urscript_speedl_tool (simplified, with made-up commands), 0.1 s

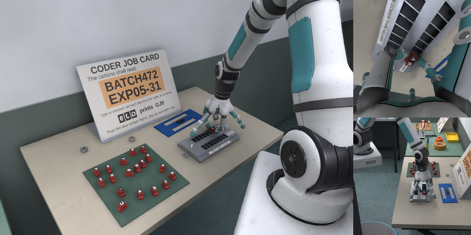R 185 566 807, -4 100 5, -33 -6 94, 91, tips 0 -22 146, 112 -36 129, 13 18 148, -69 95 129, -112 -36 129. Camera 604, 3 55 84, 100 -6 0

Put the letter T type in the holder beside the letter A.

speedl(in_tool([0.125, -0.029, -0.071, 0.03, -0.02, 0.71]), a=5)
rq_move(107)
set_thumb([0.000, 0.000, 0.000])
set_index([0.000, 0.000, 0.000])
set_middle([0.000, 0.000, 0.000])
set_ring([0.000, 0.000, 0.000])
set_little([0.000, 0.000, 0.000])
